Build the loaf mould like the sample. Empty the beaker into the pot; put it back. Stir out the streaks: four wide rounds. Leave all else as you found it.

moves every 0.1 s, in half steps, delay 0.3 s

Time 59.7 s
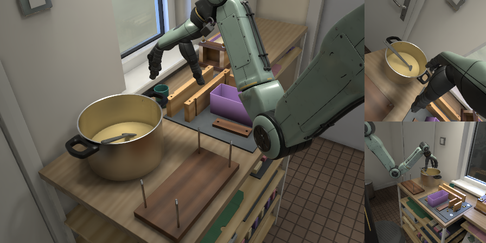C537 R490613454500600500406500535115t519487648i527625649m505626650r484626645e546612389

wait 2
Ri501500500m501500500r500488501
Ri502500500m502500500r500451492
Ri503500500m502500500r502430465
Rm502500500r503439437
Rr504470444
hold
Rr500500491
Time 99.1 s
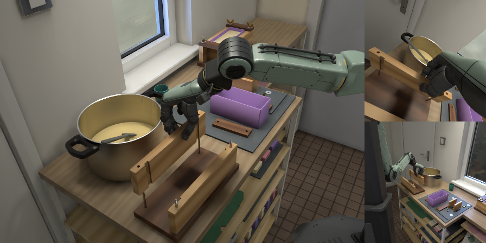C537 R492637422494600494419498559014t519539648i530572650m507572649r486551567e608589413

R502534500
R500520500
R500512500
hold
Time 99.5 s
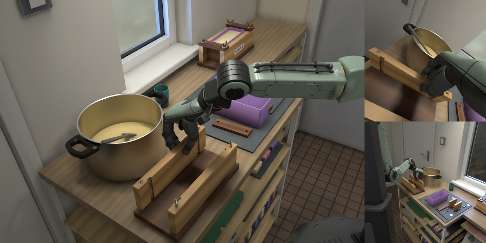C537 R492650422494600494419499559014t519539648i530572650m507572649r486551567e608589413

hold
hold
R500502502t501521493i498489496m500491497
Rt500507498i499496499m500497499
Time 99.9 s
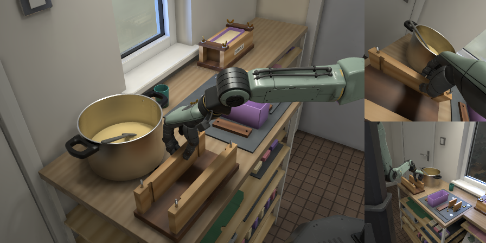C537 R492653422493600494419498559014t519539648i530572650m507572649r486551567e608588413

Rt500499500i500501500m500501500
hold
Ri500501500m500501500
Rt500500499i500501500m500501500
Rt500498500i500503500m500503500
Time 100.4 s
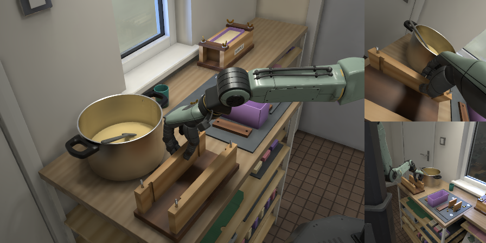C537 R492653422493600494419498559017t519537648i530573650m507573650r486551567e608588413

Rt500496500i500505500m500505500r500499504
Rt501496500r500499506
Rt501498500r500499507
Rm501501500r500499507
Rr500499506
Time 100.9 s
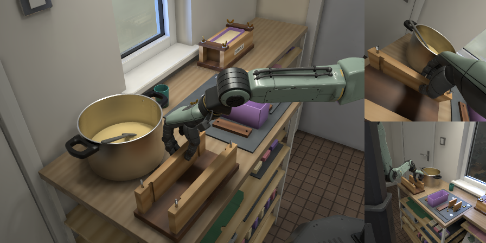C537 R492654422493600494419498559024t519534648i530577650m507577650r486551569e608589413

Rr500498505
hold
R500496500
R500486500
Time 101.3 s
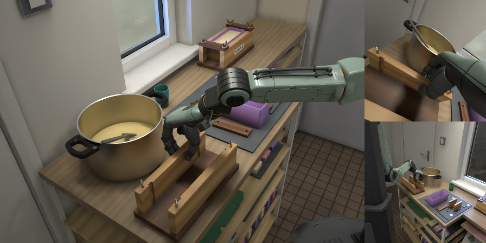C537 R492654422493600494419498559027t520533648i530579650m508579650r486549578e608589413

R502474502502498500500i500499500m500499500
R508460511502494500500t500501500
R512448522502488498500t500506499i500497499m500497499r500501499
R522446543502478498500t500502500i501500500m500499500r500501500
